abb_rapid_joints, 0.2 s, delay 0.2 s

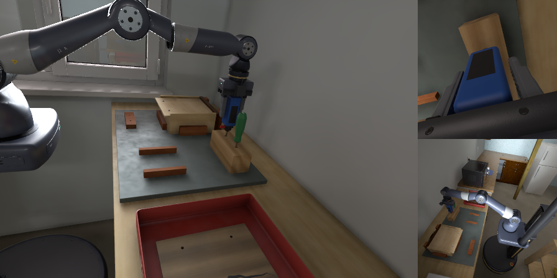R joints 3 71 19 0 89 87, 732 -29 175, 0 0 -100, 100 1 0, 56. Torso joints 591. Base. Camera 354 -726 454, 36 82 -44, 93 -34 14
MoveAbsJ [2.5,71.1,19.4,0.0,89.4,86.6], vmax, fine, tool0;
g_MoveTo 55.9;
Set_torso [590.8];
Set_base [0.0,0.0,0.0];

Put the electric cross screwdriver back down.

MoveAbsJ [-4.2,70.6,22.6,-15.7,86.9,94.6], vmax, fine, tool0;
g_MoveTo 79.9;
Set_base [-0.1,0.1,0.0];
